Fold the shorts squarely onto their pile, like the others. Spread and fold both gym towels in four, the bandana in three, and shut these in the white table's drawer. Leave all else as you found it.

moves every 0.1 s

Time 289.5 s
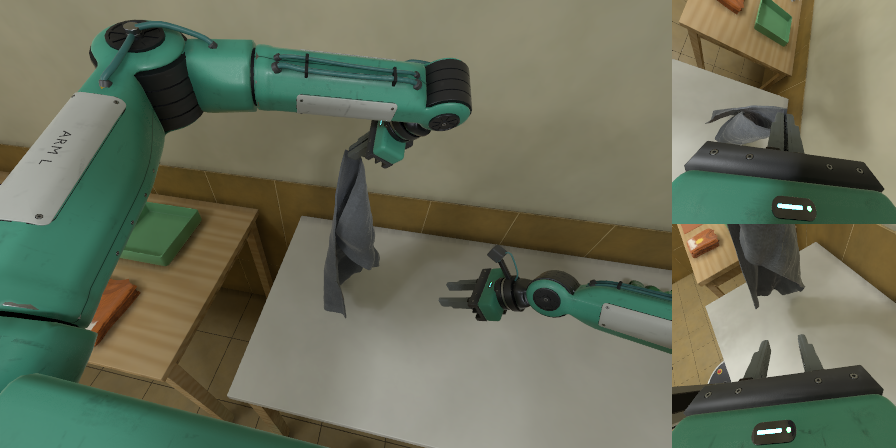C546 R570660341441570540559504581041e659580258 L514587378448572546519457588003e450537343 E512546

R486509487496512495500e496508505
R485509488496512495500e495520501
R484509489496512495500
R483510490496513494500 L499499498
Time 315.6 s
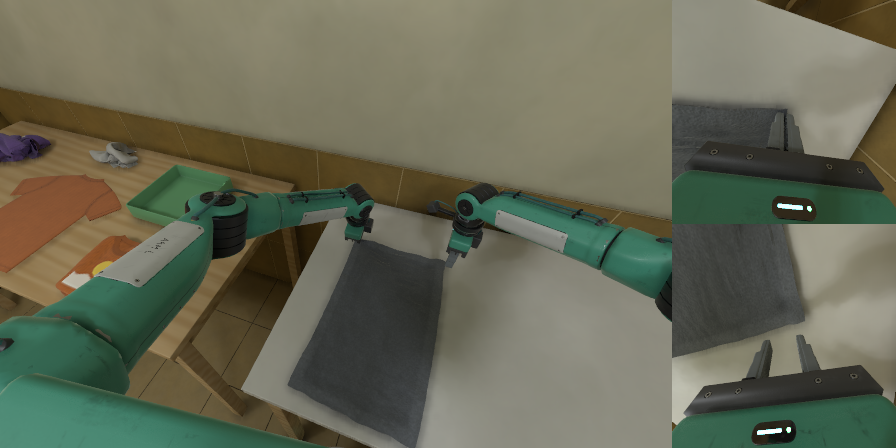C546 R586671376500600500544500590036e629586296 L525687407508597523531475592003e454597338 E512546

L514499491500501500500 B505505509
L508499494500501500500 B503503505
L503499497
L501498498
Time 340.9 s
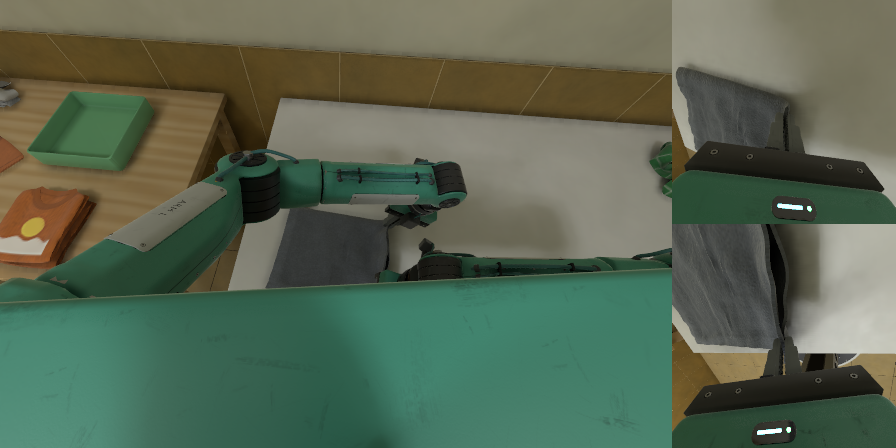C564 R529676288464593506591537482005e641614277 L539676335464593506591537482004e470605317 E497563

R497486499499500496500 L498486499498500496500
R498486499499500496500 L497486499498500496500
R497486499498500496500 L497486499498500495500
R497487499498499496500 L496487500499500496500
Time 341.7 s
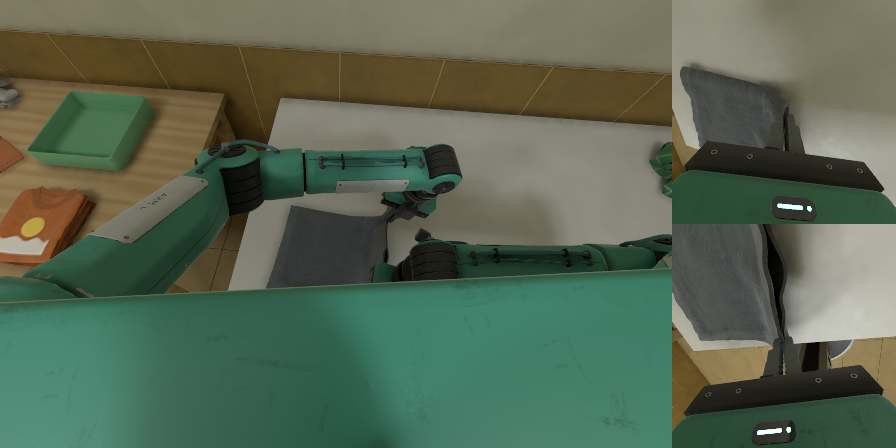C564 R529669288471596503594529481005e637615283 L538669335471596503594529481004e462604320 E497563

hold
hold
R497499499
L498499499
R498500499
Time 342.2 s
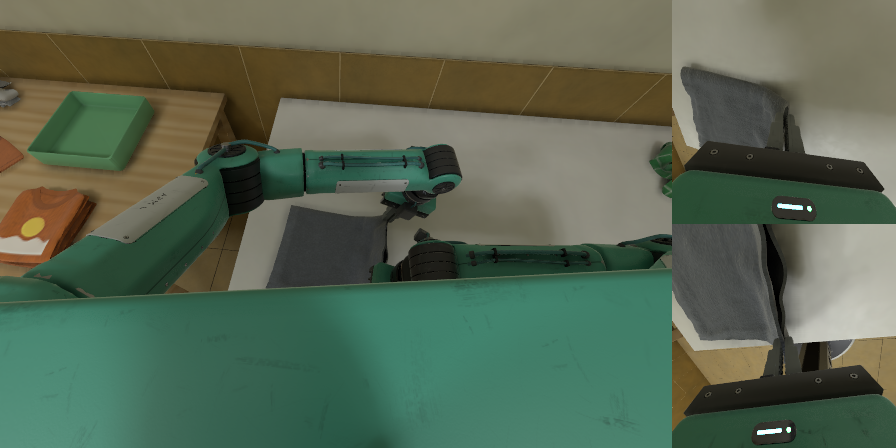C564 R528669288471596503594529481005e636615283 L538669335471596503594529481004e462604320 E497563

hold
hold
hold
R499498499e499497505 L498498499
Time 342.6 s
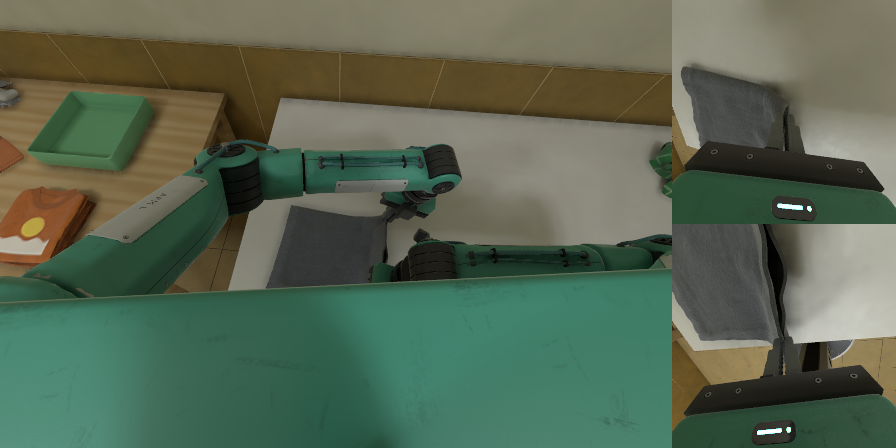C564 R528669288471596503594529481005e636616283 L538668335471596503594529481004e462604320 E497563

R497496500 L497496500
R495493502 L495494502e497494504
R494491503 L494491503
R492488503500499499500 L492488504500499499500
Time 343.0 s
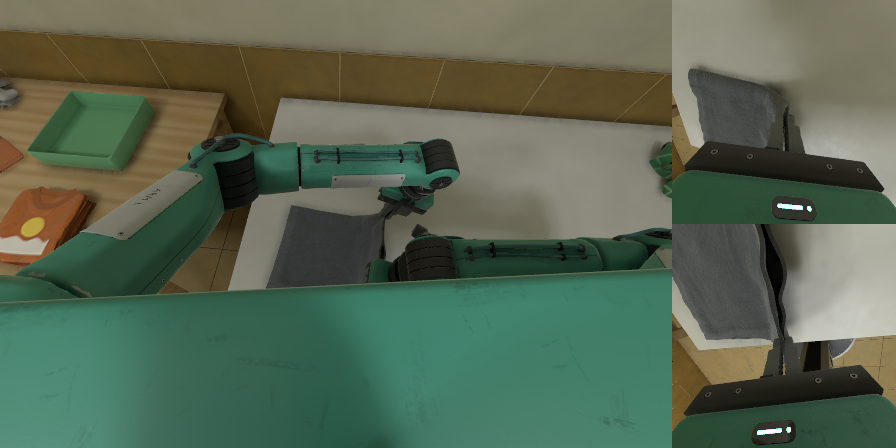C564 R526666289471596503594529481005e635615286 L536666337471596503594529481004e460602321 E497563

R490485504 L490485505
R489482506501499499500 L488482506500499500500
R488479507 L487479508501499500500
R488476509500499499500 L486476510501498499500e487478512
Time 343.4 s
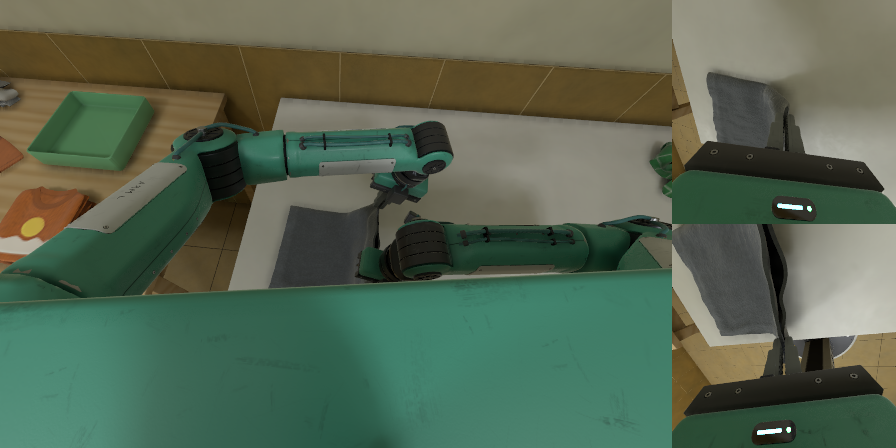C564 R522657292472596503594528483005e629616292 L531658340472596503594528483004e455599324 E497563

R489474510500498499500 L485474511e486470514
R491472513501497499500 L483472512500498499500e485467514
R492472513502496499500 L483472512501496499500e484471511
R493471513502495499500 L483470514501495499500e484477508
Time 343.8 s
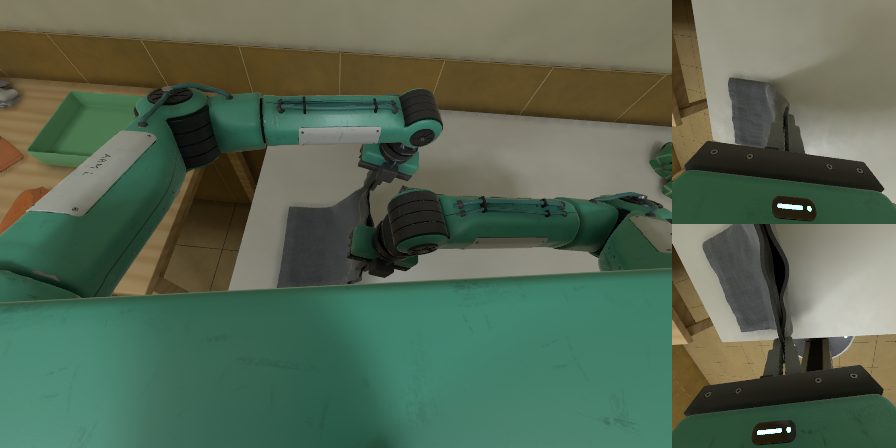C564 R518646298473596503595528488005e624613301 L524646346473596503595527487004e448586329 E497563

R494470513502494498500 L484469514501495498500e483476507
R495471514501494498500 L484470515502494498500e485469508
R494471514501494498500 L484471515502494498500
R495472513502494498500 L485472514501495498500
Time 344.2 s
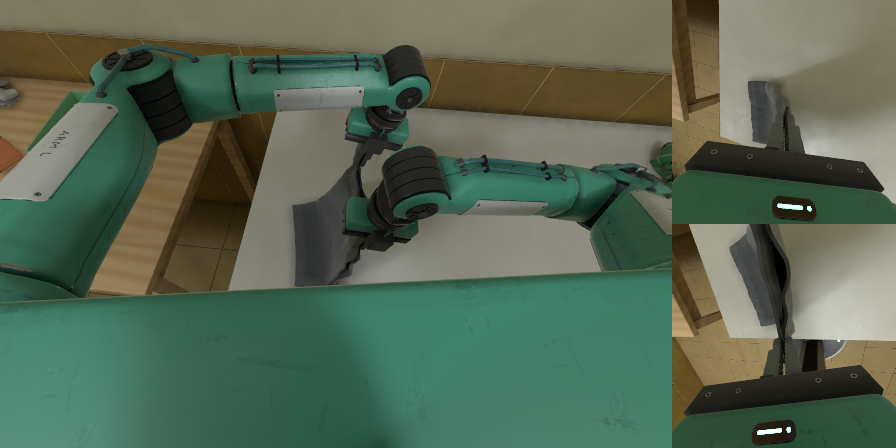C564 R516633305475597503597525497005e619606311 L518633353476597503597525496004e441574332 E497563

R495473513502494498500 L485473514501494498500
R496475513502492498500 L486474513502492498500e488482502
R498477512503490497500 L486476513503490497500e486474502
R503477513504488496500 L486476513504489497500e486478501
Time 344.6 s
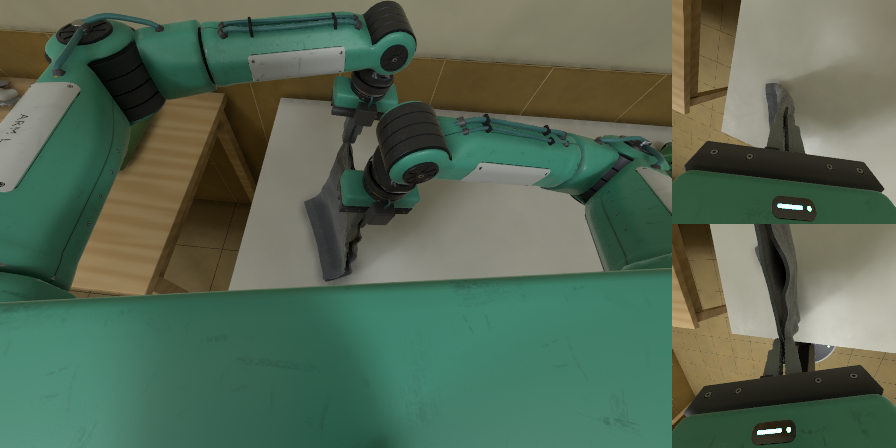C564 R515622311478598503597521511005e614599318 L512622359479598503597521509004e434566333 E497563

R507477515504487496500 L486477512504488496500e486486500
R511478516504486496500 L487478512504487496500
R514479516504486496500 L487479512503487496500
R516481516504487496500 L488481510503487496500
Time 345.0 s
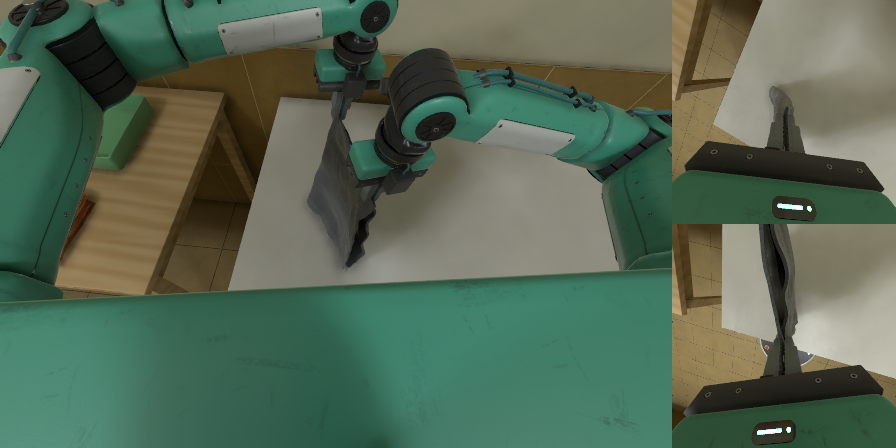C564 R521612318483598505593515532005e617589321 L506612365484599504595514529004e428560332 E497563

R517483516504487496500 L490483508504487496500
R517487516504486495500e514482497 L494487505504487496500
R515490515504487496500 L496490503504488496500
R509494509503492498500 L497495501503493497500
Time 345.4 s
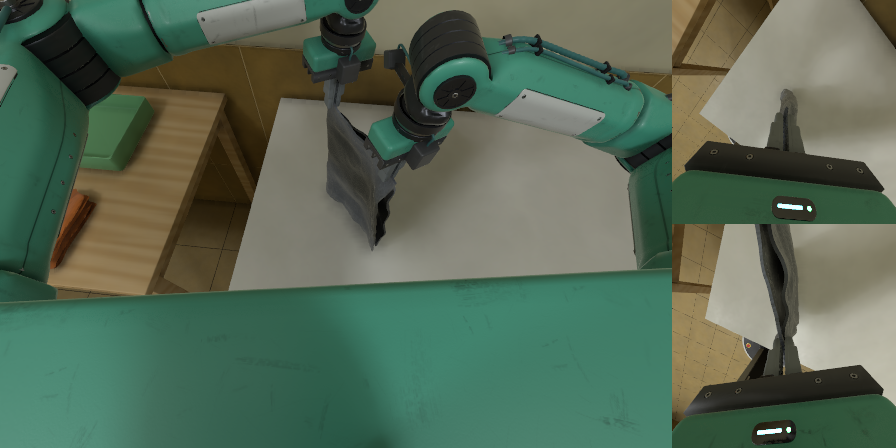C564 R528608325487599508586508550004e623582320 L504608368488599507589507546004e423559331 E497563

R502498502 L499498500501498499500
hold
hold
R500499500500499499500 L499499498500499499500
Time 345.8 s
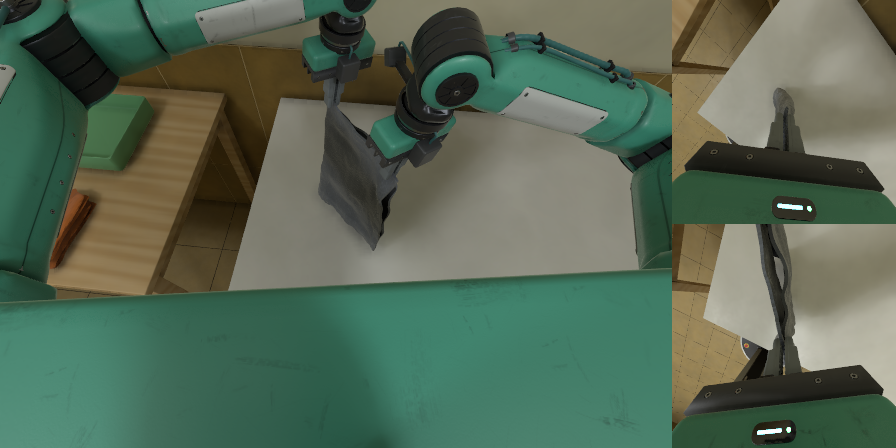C564 R528608326487599508586507551004e623581320 L504608368489599508588507547004e423559331 E497563

R506497506502494498500 L499497498502494498500
R512495512504489497500 L499496499503489497500
R515494515504487496500 L500495499503487496500
R516495516504486495500 L501495499504487496500
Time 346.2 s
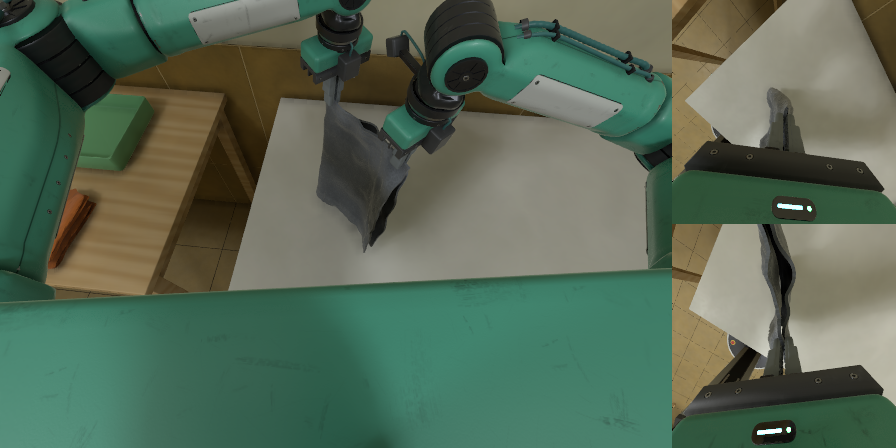C564 R534606332490599511577500564004e626579318 L504607368492599510580500560004e421559331 E497563

R516495516504486496500 L500495499504487496500
R516496516504486496500 L500495499504487495500
R517496516505486496500 L500496499504487495500
R517496516505486495500 L500497499503488496500e496499499
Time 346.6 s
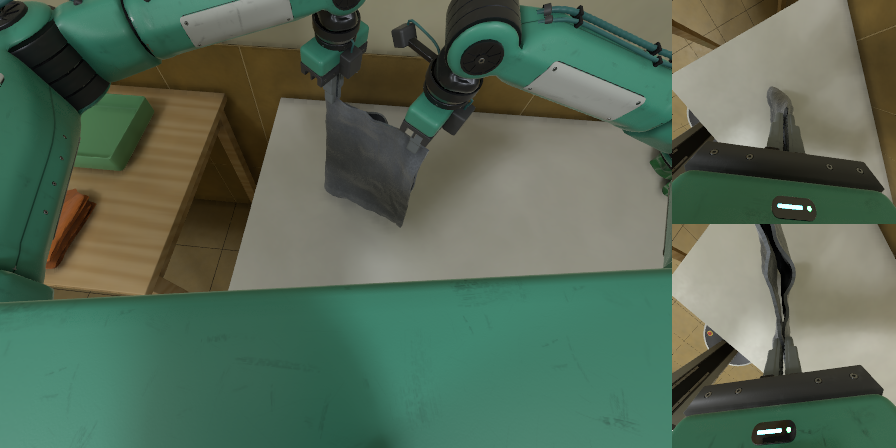C564 R542605339494599515561492579004e632576315 L505605368496599514566492574004e419560330 E497563

R516496517504487495500 L500497499503488496500
R516497517504487496500 L499497498504487496500
R515498517504486496500 L500498498504487496500
R515498517504486496500 L501498498504487496500
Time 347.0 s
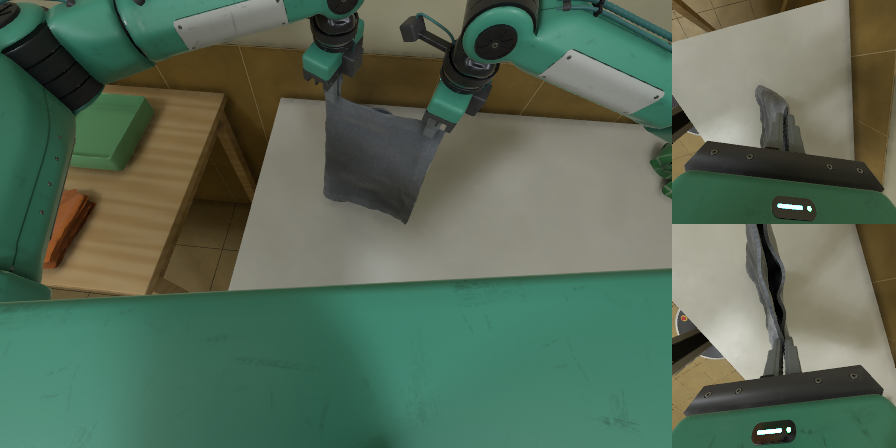C564 R549604348496598519542484589004e636573311 L505604368499598519550484585004e417560330 E497563

R515499517504486496500 L503499498504487495500
R515499517505486496500 L504499497504487495500
R515498518505486496500 L506499496504487496500
R515498518504486496500 L509499495503487496500
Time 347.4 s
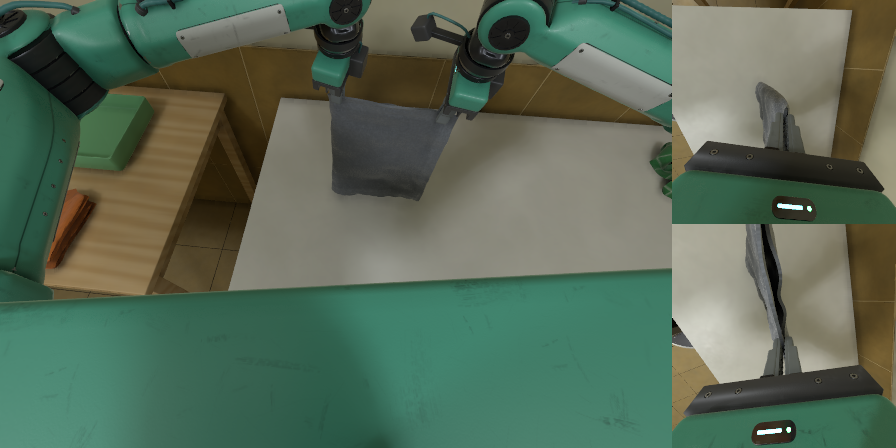C564 R556604356497597525522477595004e640572308 L508604367501597524531477592004e417562330 E497563

R514498517504487496500 L511499495503487496500
R512499516504488496500 L511499495504488496500
R511499515504489496500 L510499494504490497500
R509498513504490497500 L510499494503491497500e509500502
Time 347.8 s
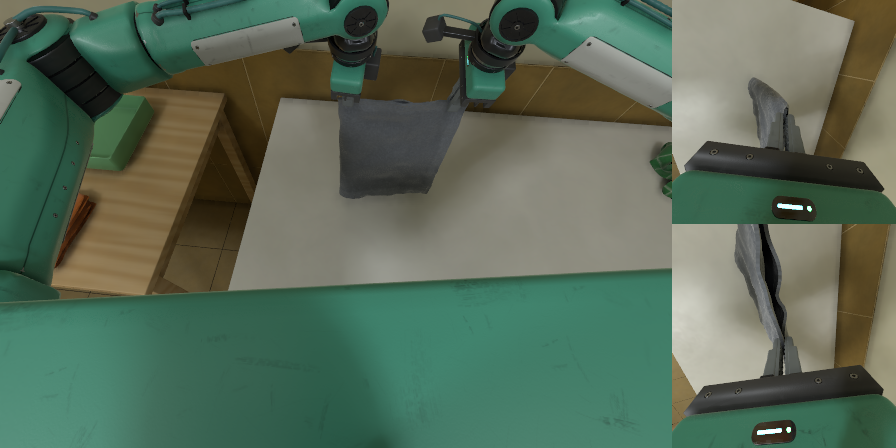C564 R562604363498596529503471596004e643571305 L513604365501596529514471595004e421564331 E497563

R508498511503491497500 L509499495502492497500e509499502
R507499509502493498500 L507499496502493497500
R505499507502494498500 L505499497501494498500
R503498505502496499500 L504498497501496499500
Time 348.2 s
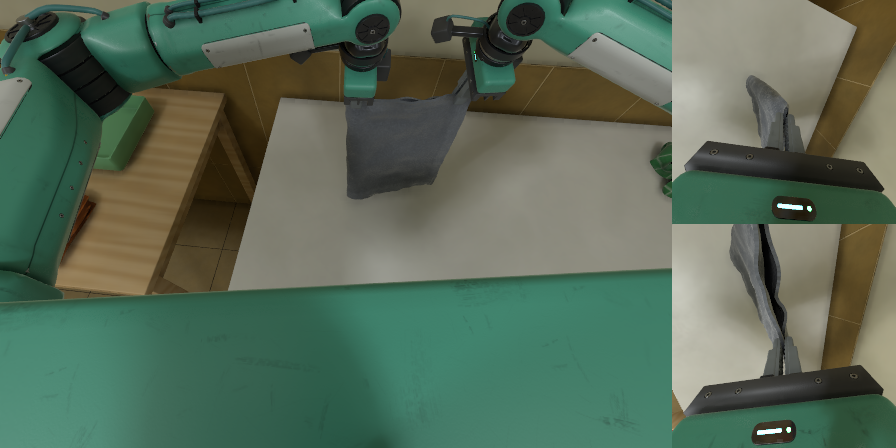C564 R565604368497595532492468594004e644570303 L516604364501595531503469595004e424563331 E497563

R501498503501497499500 L502499497501497499500
R501499501 L501499498
hold
hold
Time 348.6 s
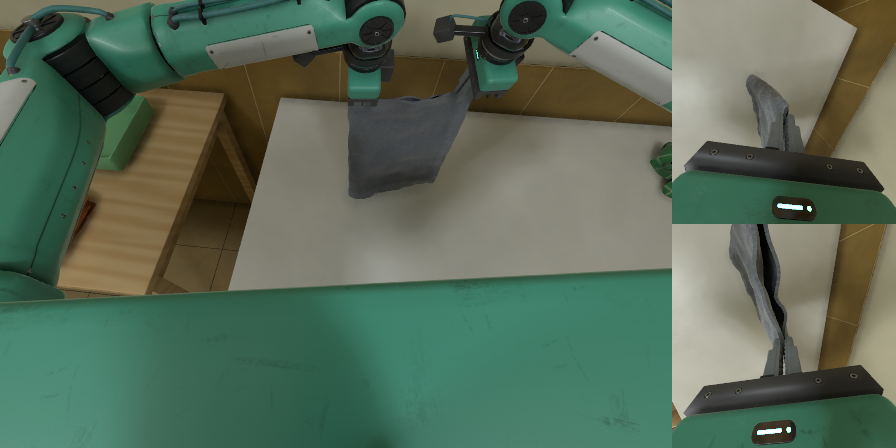C564 R565604369497595532490468594004e645570303 L517604364501595532502468595004e425564332 E497563

hold
hold
hold
R499498498
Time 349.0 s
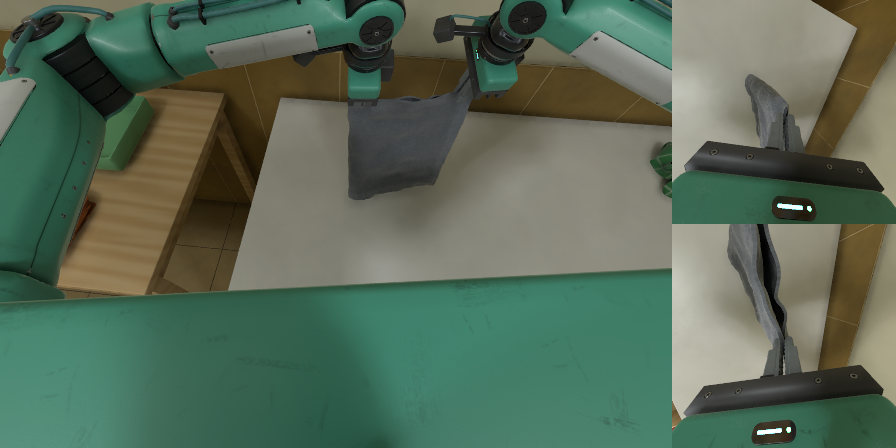C564 R565604368497595532490468594004e645570303 L517604364501595532502468595004e425564332 E497563

hold
hold
R499498499
hold
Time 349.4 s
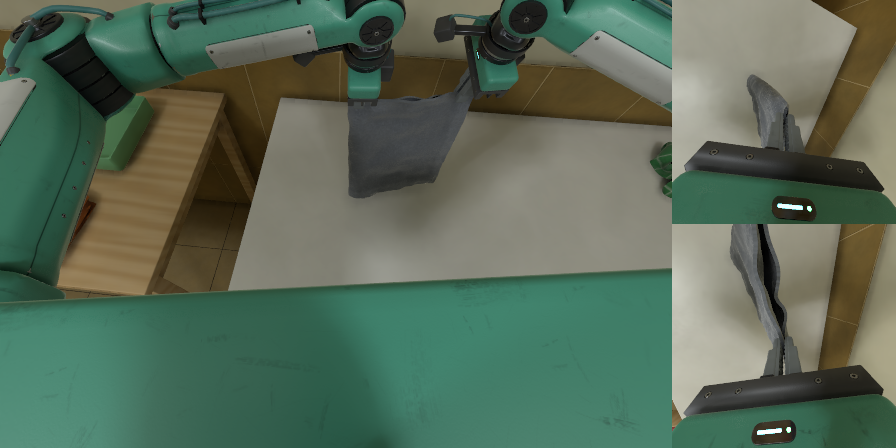C564 R565604368497595532490468594004e645570303 L517604364501595532502468595004e425564332 E497563

hold
hold
hold
hold
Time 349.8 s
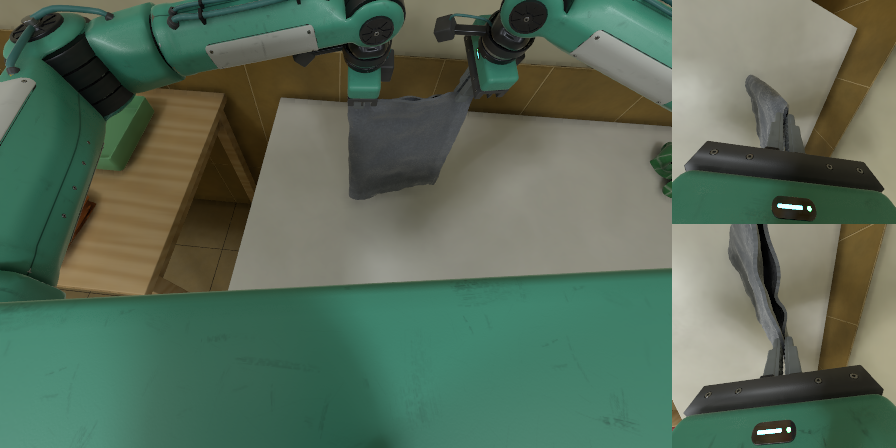C564 R565604368497595532490468594004e645570303 L517604364501595532502468595004e425564332 E497563

hold
hold
hold
hold
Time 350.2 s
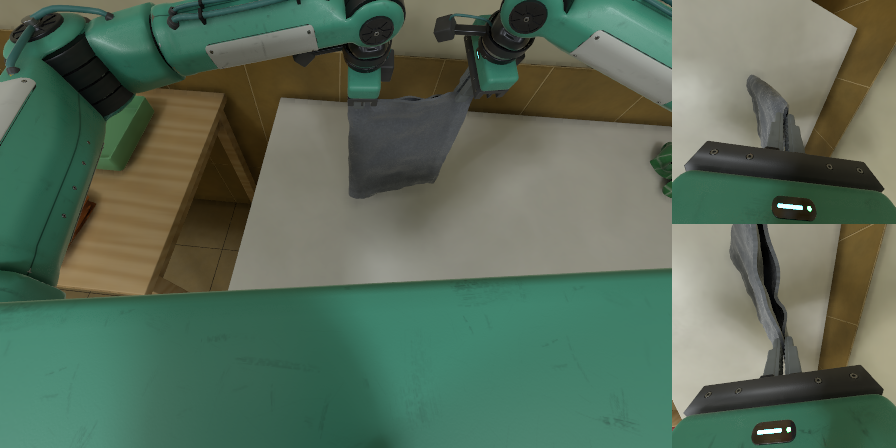C564 R565604368497595532490468594004e645570303 L517604364501595532502468595004e425564332 E497563

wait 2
B499499500
B497496499
B494492498
B490487497
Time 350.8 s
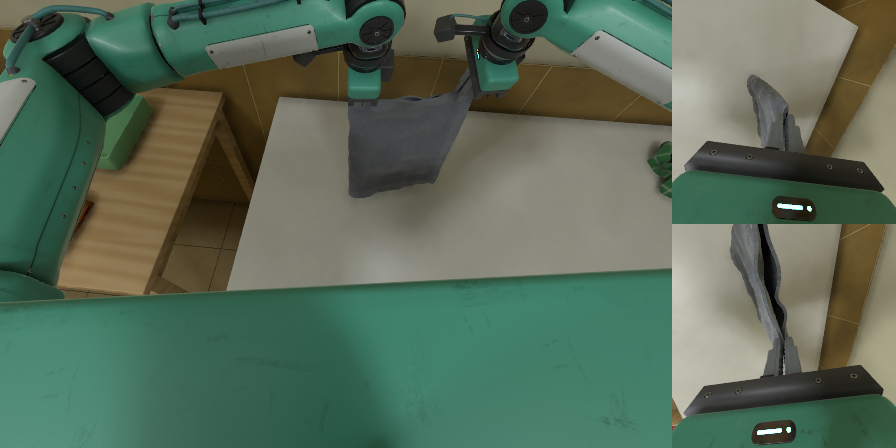C564 R566604368497595532490468594004e646570302 L517604363501595532502468595004e426564331 E497563

B487483497
B484478496
B480474495
R499499499 B477471494
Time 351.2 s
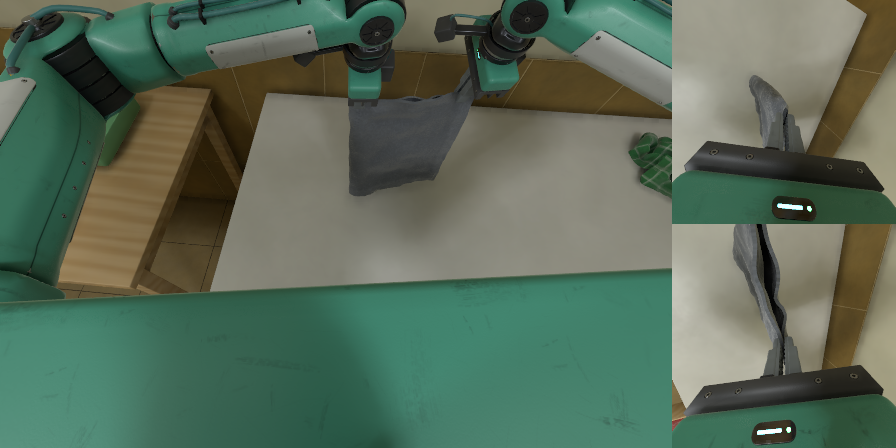C564 R566603368497595532490468594004e645570302 L517604363501595532502468595004e426563331 E497563

B474467493
B472463492
B469460492
B467457491
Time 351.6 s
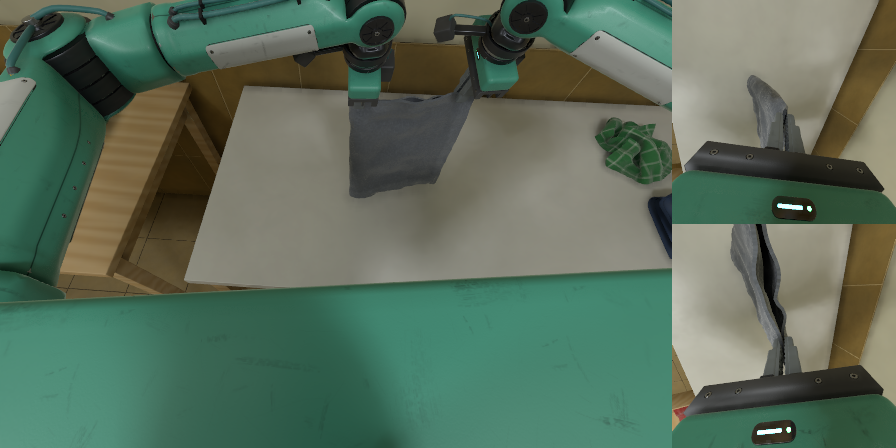C564 R565603368497595532490468594004e645570303 L517604363501595532502468595004e425564331 E497563

B465454490
B462452490
B460450489
B459447489
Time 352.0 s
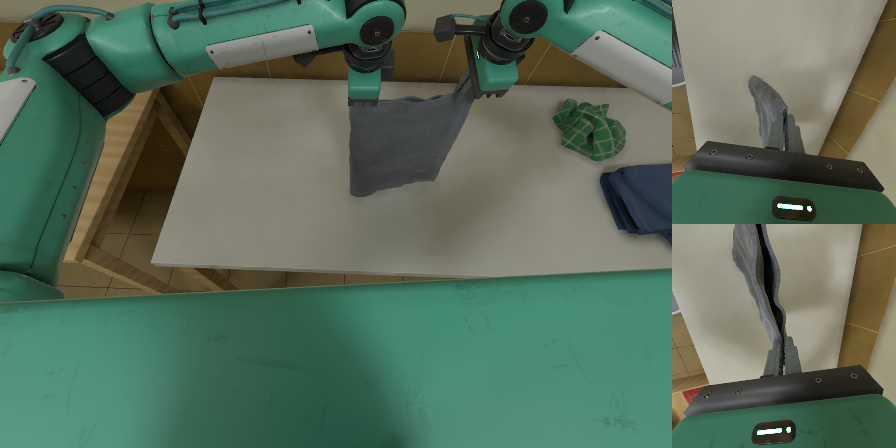C564 R565604368497595532490468594004e645570303 L517604363501595532501468595004e425564331 E497563

B458445489
B457444488
B455443488
B455443488
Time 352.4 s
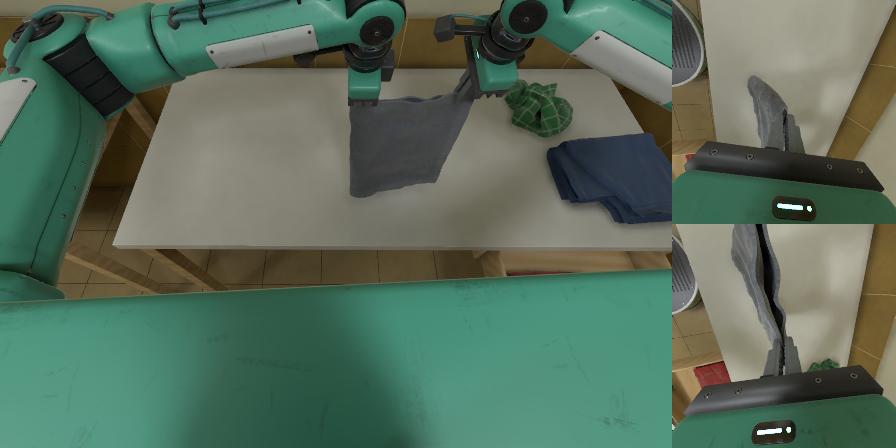C564 R565604368497595532490468594004e645570303 L517604363501595532501468595004e425564331 E497563

B455443488
B455442488
B456443488
B456443488
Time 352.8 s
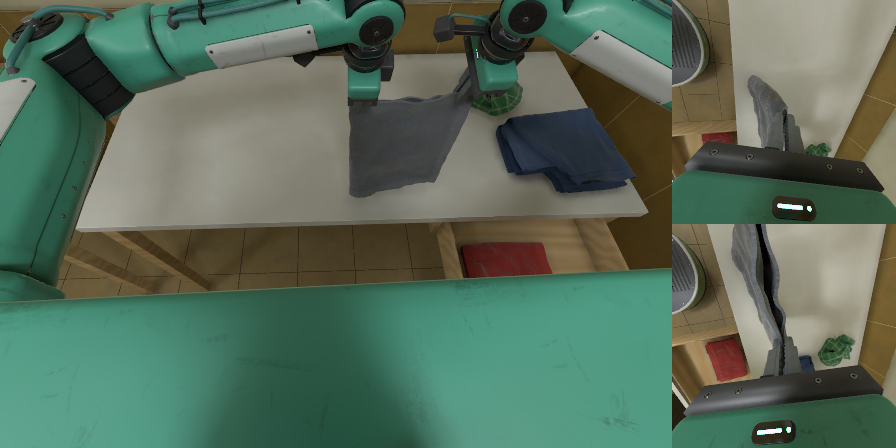C564 R565603368497595532490468594004e644570303 L517604364501595532501468595004e425564332 E497563

B456444488
B457445488
B459447489
B460449490
